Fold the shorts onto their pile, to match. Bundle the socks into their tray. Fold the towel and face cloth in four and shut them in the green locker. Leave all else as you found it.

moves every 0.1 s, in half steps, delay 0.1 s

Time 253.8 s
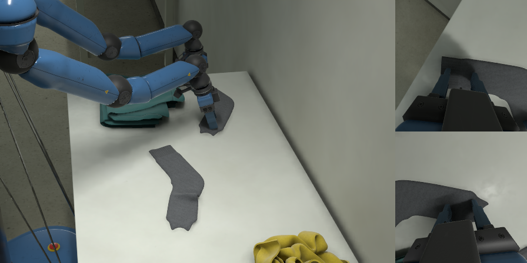C534 R522782679530596502506500400050e446720624 L509782749512599509561500421050e429726709

R500506500 L499502498
R499504498 L500502500
R497506499 L500502500
L500502500
L500504500
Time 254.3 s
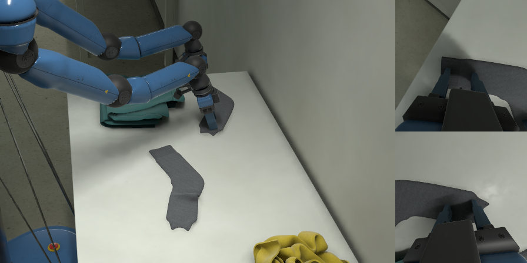C534 R522783679530595502506501400050e446720624 L509783748512599509561500421050e429726709

L500504500
hold
R500506500
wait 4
R499506498500500500493 L500504500498500501494
hold
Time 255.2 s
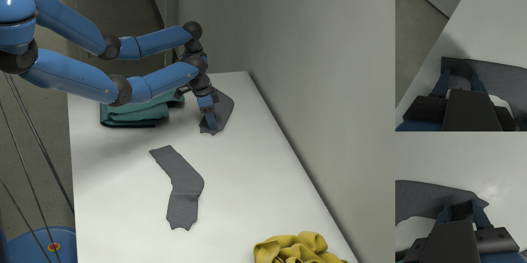C534 R522783679530595502506500400050e446720624 L509783748512599509561500421050e429726709

L500506500
R500508500499500503504
hold
R500508500500500500500
hold
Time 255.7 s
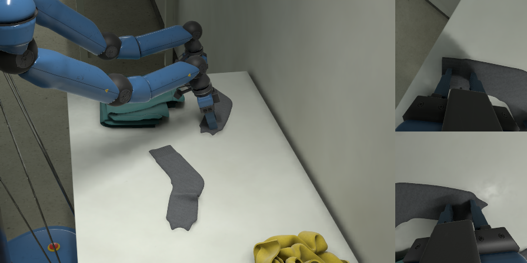C534 R522783679529596502506500400044e446719624 L509783749512599509561500421044e430726709

hold
R499506498
L500508500
R500508500
hold
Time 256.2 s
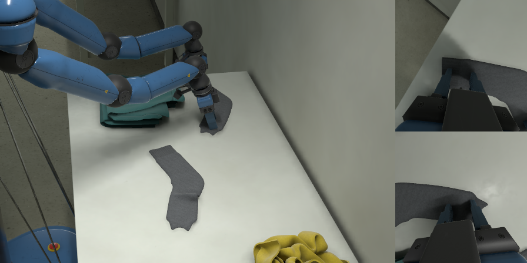C534 R522783679530595502506501400044e446720624 L509783749512599509561500421044e430726709

L500506500
hold
hold
L500508500
hold
hold
hold
L500506500
hold
hold
L500508500
hold
hold
hold
L500506500
hold
hold
L500508500
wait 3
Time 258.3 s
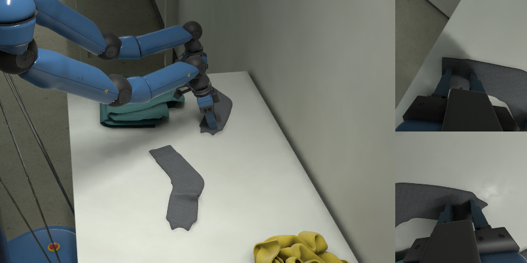C534 R522783679530595502506500400044e446720624 L509783749512599509561500421044e430726709

L500506500
hold
hold
L500508500
hold
hold
L500506500
hold
L500508500
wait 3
L500506500
hold
L500508500
hold
hold
R500508500500500500493 L502506499500500500493
R499508503 L503508496
R498508505498500501490 L504508495500500500490
R499508507 L504506494500500500490
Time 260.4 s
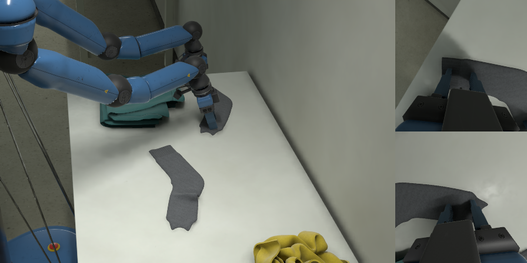C534 R522783679530595502506500400044e446719625 L509783748512599509561500421041e430726709

R499508507501500502500 L504508495500500500490
R501508506501500502490 L504508495500500500490
R499508507500500500490 L504508495500500500490
R499506507500500500493 L504508495498500501494
R499508507500500500490 L506508495498500501490
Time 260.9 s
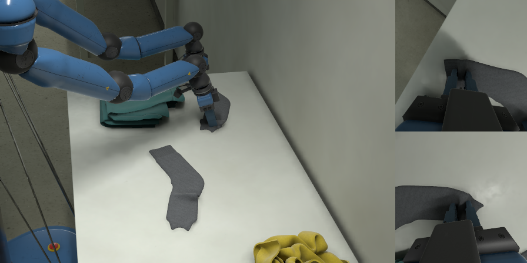C534 R522783681530595502506501400019e447717626 L510783747512599509561500421018e430725708

R499508507 L506508495
R498508505498500501494 L504506495500500500497
R499508507 L504506494
R501508506501500502495 L506508495
R498508505 L506508495
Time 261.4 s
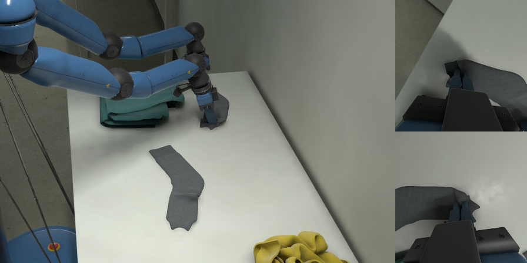C534 R522783683530595502506500400005e447715627 L511783746512599509562500421008e431725708

R500508504 L505506493
R499508507 L505506493
hold
L502508499
R501506502
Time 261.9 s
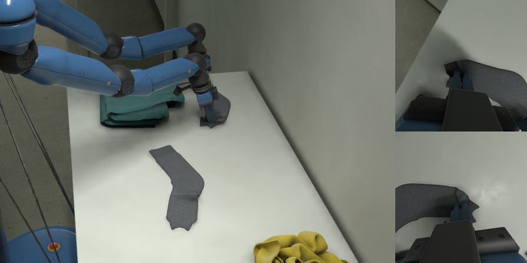C534 R522783684529596502506501400004e448714628 L512783744512599509562500421008e431725707

L502506499
hold
hold
R499480498500498496500 L501480497504500494500
R498456496499498494500 L501456493504500487500
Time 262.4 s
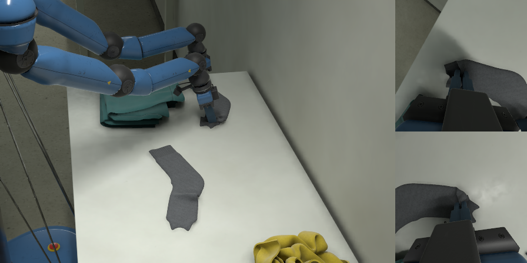C534 R522781684530595503507501400004e447716627 L512782744514599510562499421008e430726707

R499446494501498493500 L502444490505500484500
R499446489501500493500 L500446487505500484500
R499460485499500494500 L498460483504500487500
R501474484500498496500 L499474480503502489500
R502484477 L502482474501502493500
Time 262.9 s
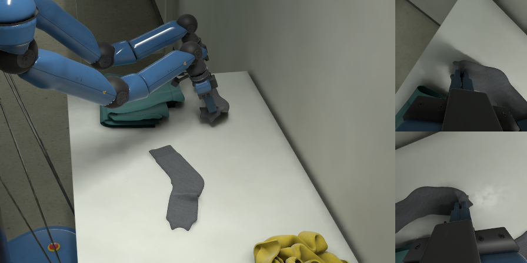C534 R521769681536593504508501400004e443722624 L512769740527595514561494421008e424733703

R501486468499500498500 L504484464500500496500
R505484457 L506484454
R504484446501500497500 L506484445501500497500
R506486436 L507484436502500495500
R508488428 L510486427
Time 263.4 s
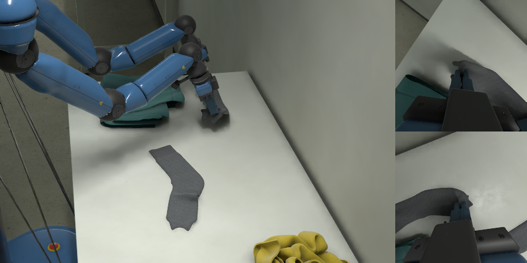C534 R523765668538592504508501400004e441730616 L513765727531594515560492421008e423736696

R512488418499500498500 L513488419501500497500
R511490411 L513490412503500496500
R511490407 L512490406502500495500
R511492402499500498500 L512490404500500496500
R508494402 L510492405500500496500
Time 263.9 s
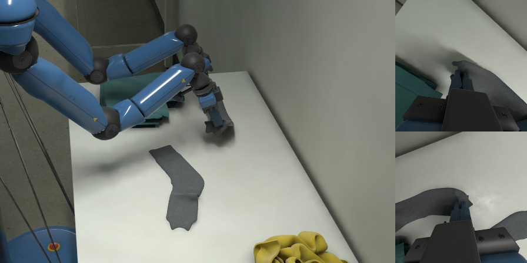C534 R526762643539592504509501400004e439738603 L517762702534593516560491421008e423738685

R507494404501500497500 L508494406500500496500
R504496411 L505498410501500497500
R499500415 L502498416501502497500
R493502416 L494500418
R487500414 L484502416
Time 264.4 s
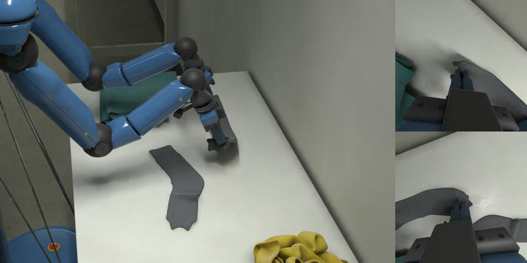C534 R526762616540591505509501400004e435743591 L517762675537591517559490420008e422738675

R480502413 L476502413
R476504413 L471502414
R473504417 L466502416
R471504421 L463504420
R467504427 L463506427
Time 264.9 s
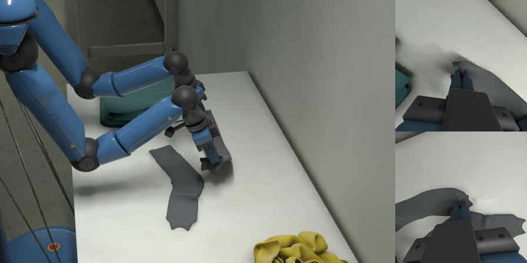C534 R519762595540591505509501400004e427749581 L509762654537591517559490420008e417740665

R467506431 L464506433
R468508438 L464506440
R470508446 L464506447
R470506455 L467506454
R471508461 L471508461
